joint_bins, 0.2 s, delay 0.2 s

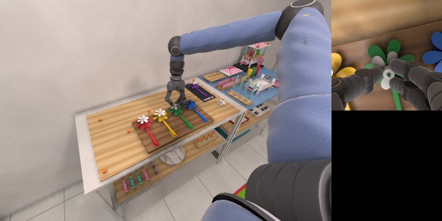R joints 117 54 -127 106 -73 11 -118, 723 -425 100, -1 0 -100, -23 -97 0, 9, tips 0 -18 177, 15 13 178, -15 15 178. Torso joints 631. Base. Head -28 41. Camera 130 -46 658, 66 -35 -66, -47 -89 0

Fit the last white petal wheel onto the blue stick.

129 128 128 128 127 129 128 24 128 128 128 128 129 128 128 128 128 128 128 128 128 128 128
